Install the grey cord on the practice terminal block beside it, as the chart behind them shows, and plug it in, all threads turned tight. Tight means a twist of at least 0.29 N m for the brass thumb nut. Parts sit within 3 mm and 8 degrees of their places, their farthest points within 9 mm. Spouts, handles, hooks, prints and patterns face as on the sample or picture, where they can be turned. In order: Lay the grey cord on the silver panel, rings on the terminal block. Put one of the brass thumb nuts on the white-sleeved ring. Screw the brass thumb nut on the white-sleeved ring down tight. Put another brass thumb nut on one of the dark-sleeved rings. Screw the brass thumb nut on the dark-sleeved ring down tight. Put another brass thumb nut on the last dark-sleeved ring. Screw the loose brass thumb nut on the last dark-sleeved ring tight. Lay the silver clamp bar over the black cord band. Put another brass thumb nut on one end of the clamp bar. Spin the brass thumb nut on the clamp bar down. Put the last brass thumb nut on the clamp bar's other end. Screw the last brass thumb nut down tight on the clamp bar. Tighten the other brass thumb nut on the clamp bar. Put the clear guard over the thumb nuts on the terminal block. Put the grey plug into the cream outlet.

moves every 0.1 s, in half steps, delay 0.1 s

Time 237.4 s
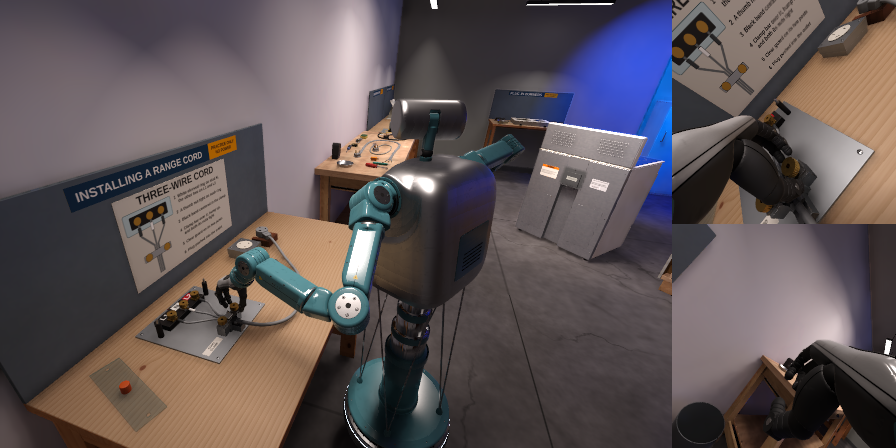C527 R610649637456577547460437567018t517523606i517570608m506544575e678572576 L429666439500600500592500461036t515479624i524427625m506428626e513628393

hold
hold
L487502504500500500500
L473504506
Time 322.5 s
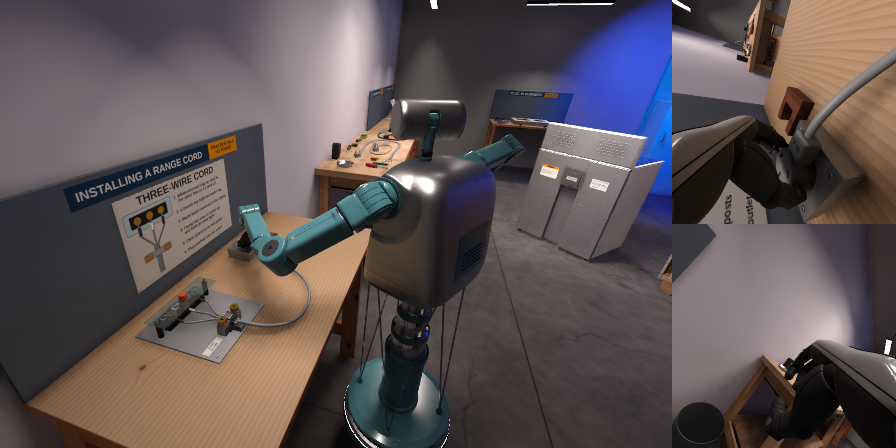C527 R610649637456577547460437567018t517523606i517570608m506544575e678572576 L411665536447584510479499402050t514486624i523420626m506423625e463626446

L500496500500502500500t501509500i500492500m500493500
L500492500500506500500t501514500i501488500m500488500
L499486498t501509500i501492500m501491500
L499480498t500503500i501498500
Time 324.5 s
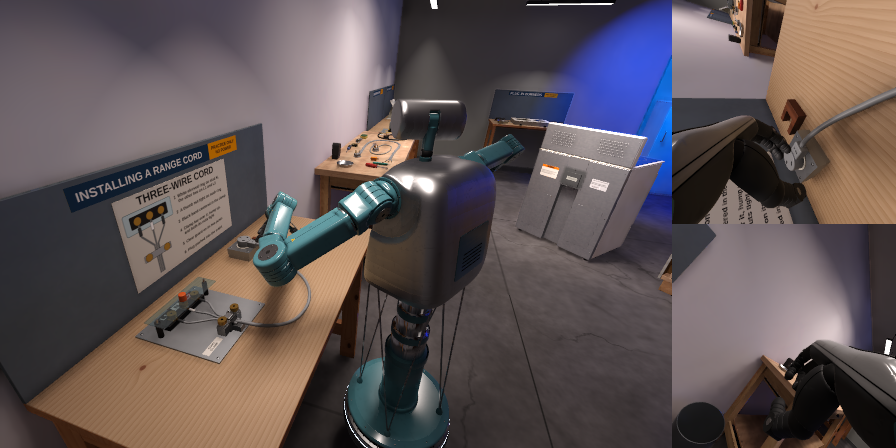C527 R610649637456577547460437567018t517523606i517570608m506544575e678572576 L433648516436577493498489401048t515485624i524422625m507421625e465618425

hold
hold
hold
hold
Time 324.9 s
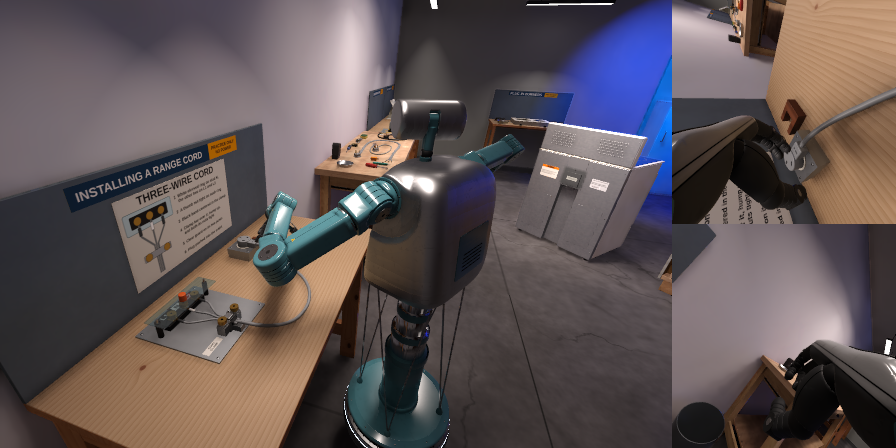C527 R610649637456577547460437567018t517523606i517570608m506544575e678572576 L433648516436577493497489401050t515486624i524421625m507421625e465618425

hold
hold
hold
hold
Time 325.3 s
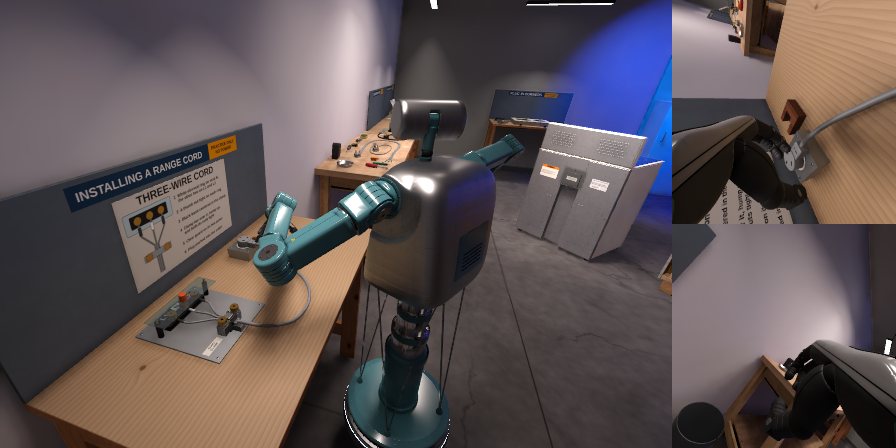C527 R610649637456577547460437567018t517523606i517570608m506544575e678572576 L433648516436577493497489401050t515486624i524421625m507421625e465618425

done
